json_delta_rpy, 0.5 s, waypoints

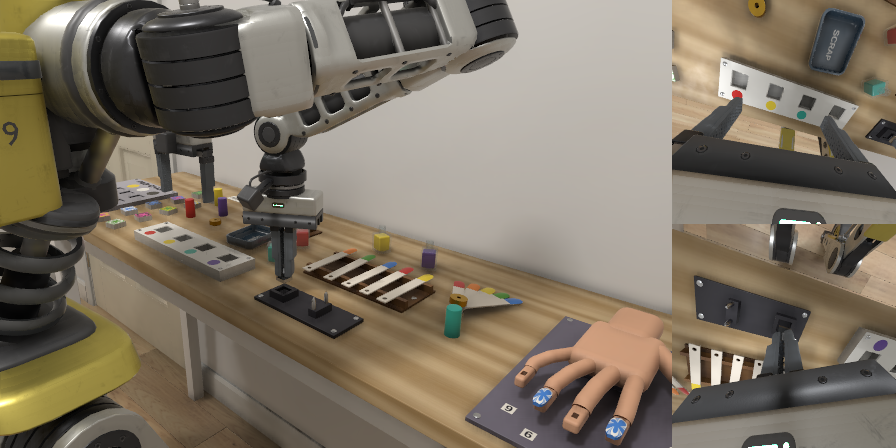R 295 -85 54, -1 0 -100, -41 91 0, 4. L 341 199 118, 0 0 -100, 0 -100 0, 110. Base. Camera -247 -576 377, 76 56 -33, 59 -81 1

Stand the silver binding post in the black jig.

{"right": {"position": {"x": 0.2, "y": 0.0, "z": -7.2}, "rotation": {"roll": 0.0, "pitch": -0.2, "yaw": -0.2}, "grip": 0.00}, "left": {"position": {"x": -0.3, "y": 0.1, "z": -0.2}}}
